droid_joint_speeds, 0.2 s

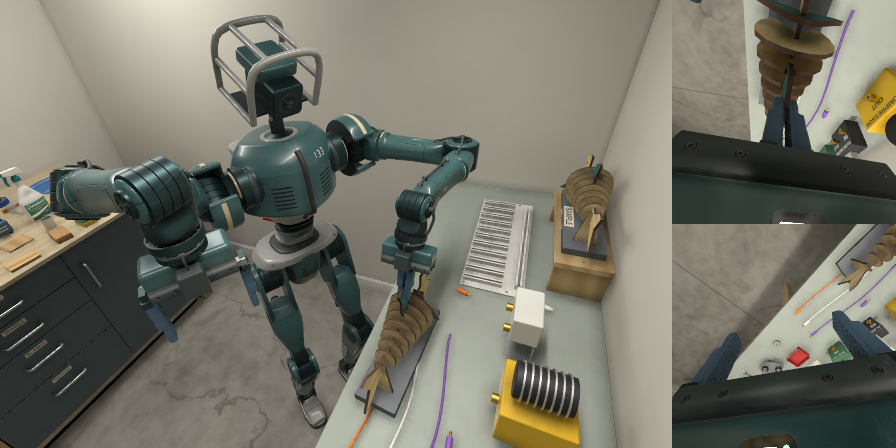R joints 142 45 -126 76 -58 103 -150, 474 -339 433, 0 0 -100, 12 99 0, 110. L joints 89 30 -86 102 89 -79 7, 463 42 207, 10 -23 -97, 90 43 -1, 5. Torso joints 475. Base. Camera 879 -341 811, -71 40 -58, 55 82 -12

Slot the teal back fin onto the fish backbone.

[0.00, 0.00, 0.00, 0.00, 0.00, 0.00, 0.00, 0.00, -0.04, 0.00, -0.02, 0.01, -0.04, 0.03, 0.00, 1.00, 0.000, 0.000, 0.000, 0.00]
